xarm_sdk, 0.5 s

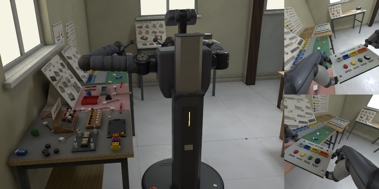R 513 126 156, -10 41 -91, 97 23 0, 30, tips 15 16 125, 15 78 125, 6 43 75, -10 40 66, -22 39 60. L 475 297 156, 8 -41 -91, -98 -21 0, 30, tips 15 -16 124, 15 -78 125, 6 -44 74, -10 -40 66, -22 -39 60. Base. Camera -1479 299 659, 94 -4 -35, -6 -100 -4
right.set_servo_cartesian([512.7, 126.4, 156.2, -179.7, -24.7, 103.0])
right.set_gripper_position(262)
right.move_thumb(15.0, 16.0, 124.8)
right.move_index(14.9, 77.8, 125.4)
right.move_middle(6.3, 43.4, 74.7)
right.move_ring(-9.7, 40.1, 66.1)
right.move_little(-21.5, 39.1, 60.0)
left.set_servo_cartesian([474.7, 296.6, 156.0, 179.8, -25.0, -78.0])
left.set_gripper_position(264)
left.move_thumb(15.1, -15.8, 124.4)
left.move_index(15.0, -77.7, 125.5)
left.move_middle(6.2, -43.6, 74.2)
left.move_ring(-9.7, -40.0, 66.5)
left.move_little(-21.6, -39.1, 60.0)
base.move(0.0, 0.0, 0.0)

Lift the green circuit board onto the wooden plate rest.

right.set_servo_cartesian([511.7, 128.5, 157.0, -179.8, -24.9, 103.2])
right.set_gripper_position(265)
right.move_thumb(18.7, 16.0, 124.4)
right.move_index(15.6, 77.6, 125.7)
right.move_middle(6.0, 43.3, 74.4)
right.move_ring(-9.8, 40.1, 65.4)
right.move_little(-21.2, 38.4, 59.6)
left.set_servo_cartesian([475.0, 294.3, 156.9, 179.9, -25.1, -78.3])
left.set_gripper_position(267)
left.move_thumb(17.1, -15.8, 124.4)
left.move_index(15.9, -78.3, 125.8)
left.move_middle(6.2, -43.7, 74.6)
left.move_ring(-9.7, -40.0, 66.6)
left.move_little(-21.5, -39.1, 60.1)
base.move(13.7, 0.0, 0.0)
